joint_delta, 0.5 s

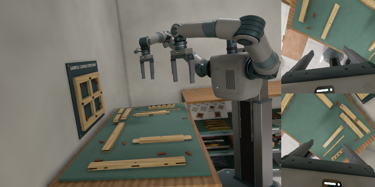R joints -12 131 23 111 129 -79 32, 477 -402 1160, 4 1 -100, -1 -100 -1, 128. L joints 119 24 -89 101 -62 97 -101, 519 62 1165, 0 0 -100, 0 -100 0, 128. Torso joints 657. Base. Camera 1216 934 1314, -44 -88 -17, -88 46 -12

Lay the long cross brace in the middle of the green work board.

R603436406462454471417500 L500500500499500500500500 B500500500
